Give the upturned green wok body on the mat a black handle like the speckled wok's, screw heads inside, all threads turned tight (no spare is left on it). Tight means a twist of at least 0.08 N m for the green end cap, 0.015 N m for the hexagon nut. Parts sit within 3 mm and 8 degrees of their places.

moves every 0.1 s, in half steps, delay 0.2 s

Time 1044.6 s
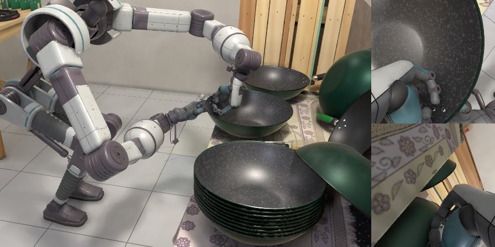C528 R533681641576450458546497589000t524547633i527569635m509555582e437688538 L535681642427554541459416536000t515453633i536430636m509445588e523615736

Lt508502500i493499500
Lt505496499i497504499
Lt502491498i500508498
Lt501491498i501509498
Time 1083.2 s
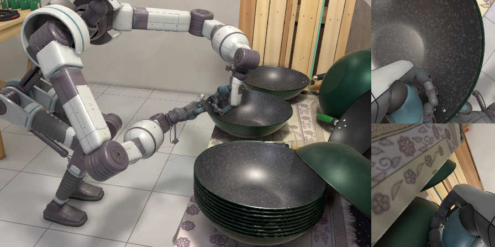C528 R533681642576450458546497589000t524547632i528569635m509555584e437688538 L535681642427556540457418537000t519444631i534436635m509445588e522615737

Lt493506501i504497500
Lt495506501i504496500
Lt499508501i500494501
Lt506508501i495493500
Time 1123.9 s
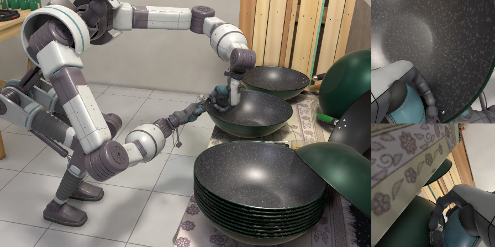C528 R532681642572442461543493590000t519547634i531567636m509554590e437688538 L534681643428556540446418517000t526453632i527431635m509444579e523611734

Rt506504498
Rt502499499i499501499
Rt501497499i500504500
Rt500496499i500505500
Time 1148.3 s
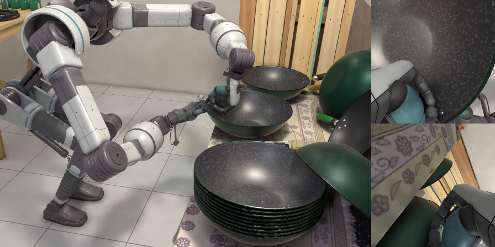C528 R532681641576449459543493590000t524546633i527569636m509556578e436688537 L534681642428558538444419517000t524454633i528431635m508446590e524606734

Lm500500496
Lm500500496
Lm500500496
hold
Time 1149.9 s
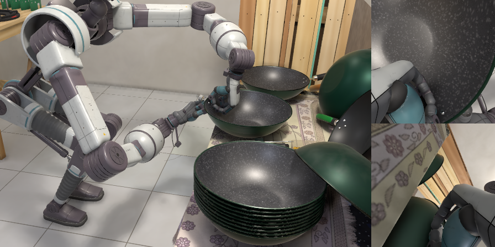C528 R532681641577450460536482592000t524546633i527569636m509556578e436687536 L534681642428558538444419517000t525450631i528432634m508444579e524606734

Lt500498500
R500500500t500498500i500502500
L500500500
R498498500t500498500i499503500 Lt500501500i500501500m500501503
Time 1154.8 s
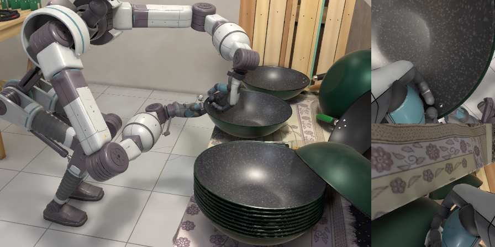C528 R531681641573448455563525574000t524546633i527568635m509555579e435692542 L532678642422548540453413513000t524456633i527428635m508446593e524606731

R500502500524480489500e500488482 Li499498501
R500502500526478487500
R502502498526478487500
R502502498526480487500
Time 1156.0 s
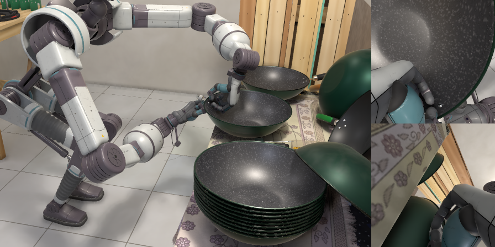C528 R531681641576450459537481591000t523546633i527569636m509555579e434689537 L532678642422548540453413513000t524456633i527427635m508446593e525606731

R500502500489508506500t500499500i500501500e500500502 L506500501
R500500500480514510500 L510502498
R500500502474518513500t500498500i500502500 L510506498
R500502502474520513500t500498500i499503500m500499504 L508510498i500501499
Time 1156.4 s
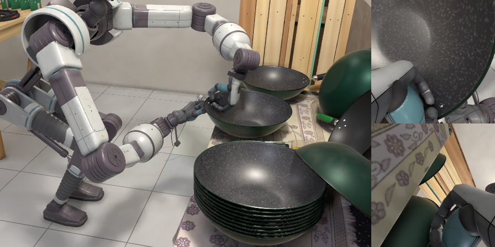C528 R531681641576450458542487590000t523546633i527569636m509555579e434690538 L533678642422547540453412513000t524456633i527426636m508446593e525607730

R500498502474520513500t501499500m500499508e501508514
R500498502474520513500i500502500m500498509 L502502500500502500500
R500500500476520511500m500500508
R500502500476520511500m500501506
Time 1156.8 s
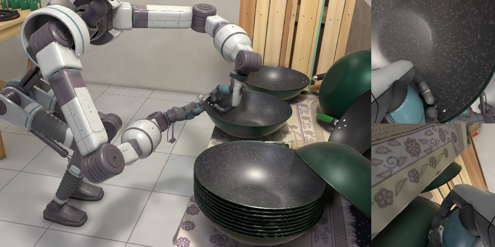C528 R532681641574449457555510583000t524544633i527572636m509554585e434692540 L534679642422547540454412513000t524456633i527427635m508446593e525607729

R500500502476520513500e509510523
R500500502474522513500
R502500500474520511500
R500500500474520511500
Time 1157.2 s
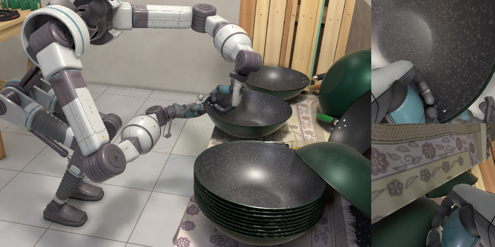C528 R532681641572447455566533568000t524544633i527573636m509555592e435694545 L534679642422547541454412513000t524456633i527427635m508446593e525607729

R500500500474520513500e513506524
R500500500476516513500
R500498502487510509500
R500500500496504503500t500499500
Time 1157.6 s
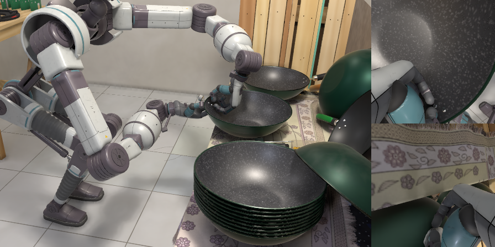C528 R532681641572445457570551551000t524545633i527573636m509555592e437695549 L534679642422547541454412513000t524456633i527427635m508446593e525607729

hold
hold
R502500500t500501500i500498500 L494494501
Rt500505500i500495500 L490488502
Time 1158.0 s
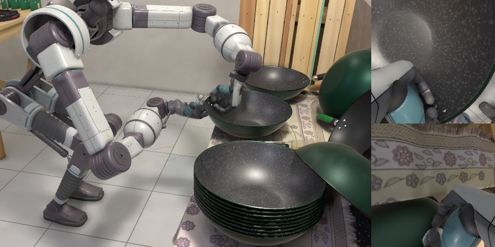C528 R532681641572445456570553548000t524544633i527573636m509555592e437696550 L534679642422547541454412513000t524456633i527427635m508446593e525607729

R500498500i500495500 L492490502
Rt500504500i501494499 L494498501
Rt500500499i500498499 L494504501
R502500500502500500500t501502498i501496498m500500498 L495504503
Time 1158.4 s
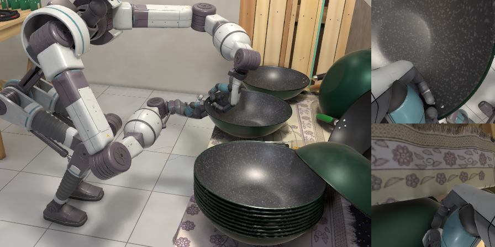C528 R532681641572445456570553549000t524547634i527569636m509555592e437696550 L533677642422547541454412513000t524456633i527427635m508446593e525607730

R502498500511494494500t501505496i501495496m500499496
R500498500522486489500t501506497i501495497
R500500498526482489500t501507497i501494497m500500496
R500500498526480487500m500500496e492488471 Li500499501
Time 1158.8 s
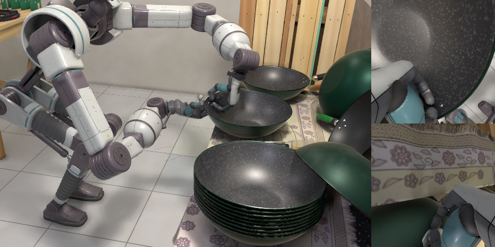C528 R532681641571446455569545556000t524546633i527569635m509554589e436696549 L532678643422547541454412513000t524456633i527428635m508446593e524607731

R500500500526480487500m500500496
R500500500526478489500m500500496 L498502500
R500500498524478489500 Li499499502
R500500498524480487500m500500496
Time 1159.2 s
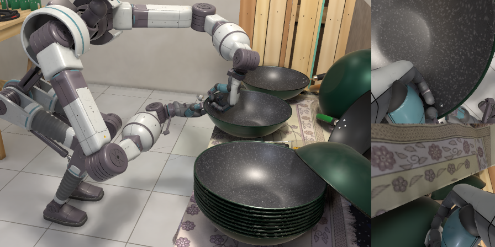C528 R531681641572448455565528571000t524546633i527569636m509554585e434694544 L532678643422547541454412513000t524456633i527428635m508446593e524607731

R502502498526480487500e500488480
R502502498526478487500m500501497 Le500492500
R502502498524478487500
R502502498524480487500
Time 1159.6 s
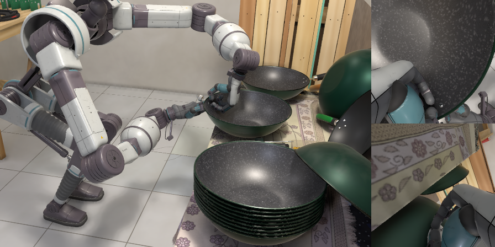C528 R531681641575450456553504585000t524546633i527569636m509554580e433692540 L532678643422548540453412513000t524456633i527428635m508446593e524606731

R502502498526482487500
R502502498524482487500 Li500498501
R502502500515488491500
hold
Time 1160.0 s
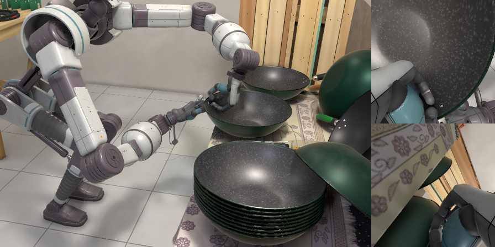C528 R531681641576450457541486590000t524546633i527569636m509555580e433691538 L532678642422548540453412513000t524456633i527428636m508446593e524606731

hold
Li499499500
Rt501505498i501495497m500500499
Rt500502499i500498499 L500500500
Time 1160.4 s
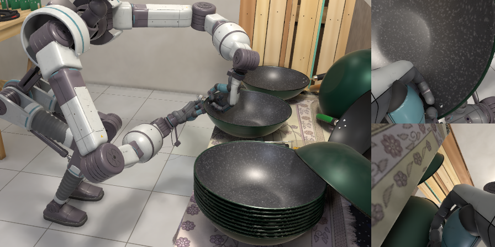C528 R531681641576450458537481591000t524546633i527569636m509555580e433690538 L532678642422548541453412513000t524456633i527427636m508446593e524606731

R502500498498502502500t500499500i500501500m500500501 L502500500
R502500500489508506500m500500501
R500500500480514510500t500498500i500501500
R500500502476518511500t500498500i500502500e499506504
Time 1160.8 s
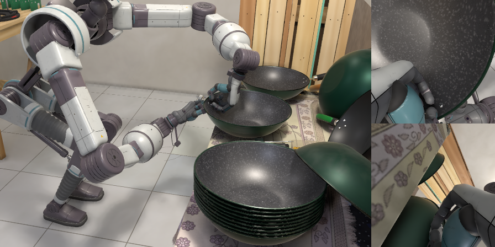C528 R531681641576450458539483590000t524546633i527569636m509555579e433691538 L532678642422547541454412513000t524456633i527426636m508446593e525606731

R500500502474520513500t500498500i499503500 Li500501500
R500500502474520513500t500499500
R500500500474520513500
R500500500474520513500i500501500m500500502
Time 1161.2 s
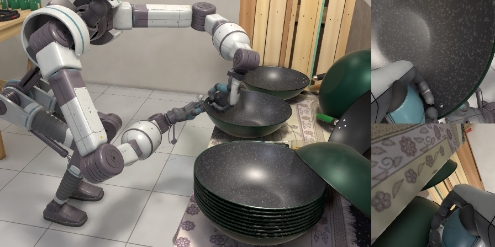C528 R532681641575449457552504586000t524544633i527571636m509555580e432693540 L532678642422547541454412513000t524456633i527427636m508446593e525606730

R500500502476520513500m500499505e508508521
R502500502476520511500
R502500502474520511500m500499507
R500500500474520511500
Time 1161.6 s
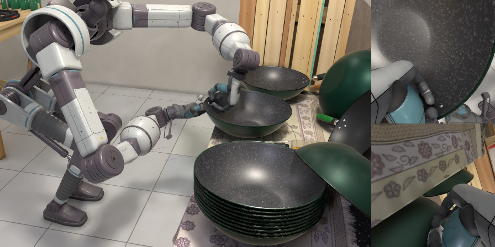C528 R532681641573448456562525574000t523544633i527573636m509555583e433694544 L532678642422547541454412513000t524456633i527427636m508446593e525606731

R500500500476520511500
R500500500474520513500e513508526
R502500500476518513500
R502498500485510509500
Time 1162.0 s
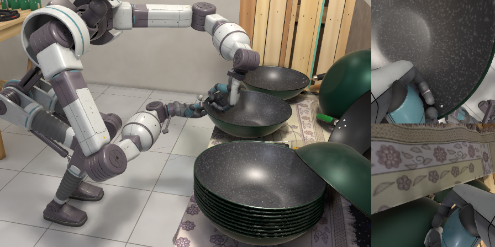C528 R532681641571446456569544557000t524544633i527573636m509554589e435697549 L532678642422547541454412513000t524456633i527427636m508446593e525606730

R500498500
R500498500500502500500t501500501
L500500500
Rt500501501i500498500m500500504
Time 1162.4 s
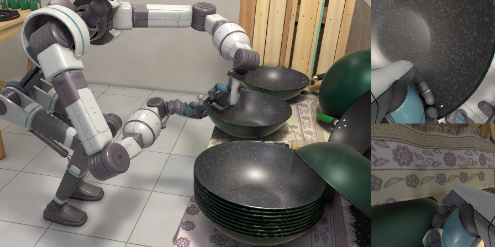C528 R532681641572446457570553548000t524544633i527573636m509554589e436697551 L532678642422547541454412513000t524456633i527427636m508446593e525606730

Rt500504500i501494500
Rt500505500 L498500500
Ri501494500
Rt500501499i500499499
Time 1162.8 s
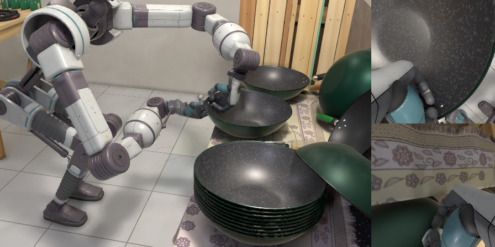C528 R532681641571445456570553548000t524547634i527569636m509554592e436697551 L532678642422547541454412513000t524456633i527427635m508446593e525606730

Rt500503497i500497497m500500497 L496502501i500499500
R500498498502500500500i501496497m500499496
R500498500511492494500t500506497i501494497 L496502503
R500500500522486489500m500500496
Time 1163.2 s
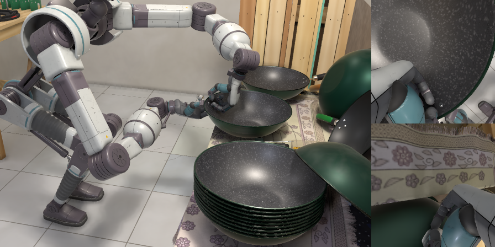C528 R532681641571446456570552548000t524546633i527569636m509554590e436697551 L532678642422547541454412513000t524456633i527428635m508446593e525606731

R500500498526482487500t501507497i501493497m500500496
R500500498526480487500m500500496e493488473 L498502500
R500500498526480489500m500500496
R500500498526480489500 Li499499501
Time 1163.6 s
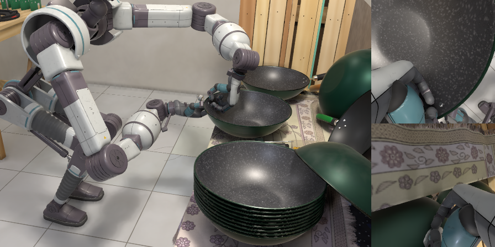C528 R531681641571447455568538562000t524546633i527569636m509554586e433696547 L532678643422548541454412513000t524456633i527427635m508446593e524606731

R500500498526480487500m500500496
R500500498526478487500e497486476 Li499499502
R502502498524478487500
R502502498524480487500m500501498 Li499498502
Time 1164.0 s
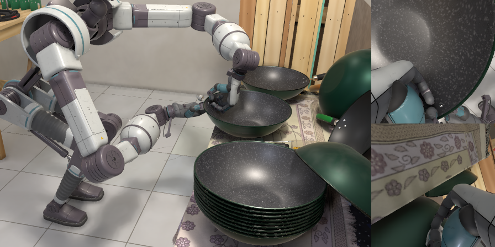C528 R531681641573449455561518578000t524546633i527569636m509554582e432694542 L532678643422547541454412513000t524456633i527428635m508446593e524606731

R502500498526480487500
R502502498526478487500
R502502498526480487500m500502499
R502500498524482487500e511490492
